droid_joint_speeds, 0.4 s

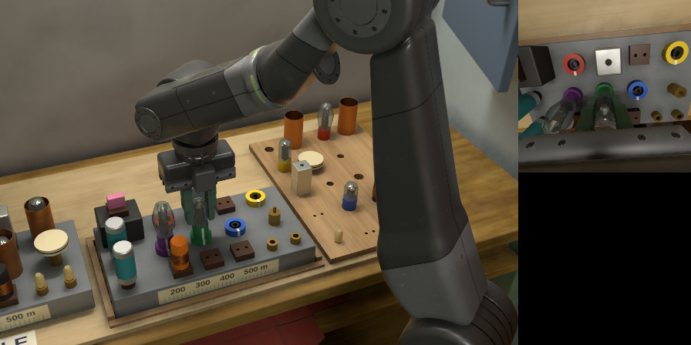R joints -29 28 93 0 59 36, 475 157 909, 0 0 -100, -12 -99 0, 24. Torso joints 375. Base. Camera -268 468 1575, 70 -40 -59, -49 -87 1

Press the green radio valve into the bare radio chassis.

[0.00, 0.01, 0.00, 0.00, 0.00, 0.00, 1.00, -0.002, 0.000, 0.000, 0.000]
